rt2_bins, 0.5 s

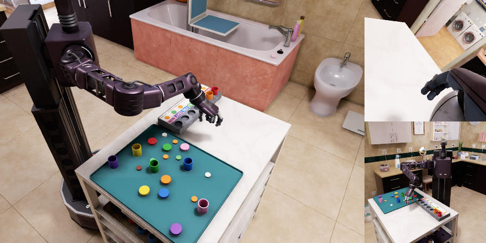R 558 -295 94, 0 0 -100, 89 -45 0, 55, tips 13 5 104, 20 73 105, 5 73 106, -8 34 55, -18 33 50. Base. Camera 300 -1070 823, 14 73 -67, 99 -17 1

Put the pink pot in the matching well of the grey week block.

0 101 36 128 128 128 104 79 128 128 128 128 128 128 128 128 128 128 128 128 128 128 128 128 128 128
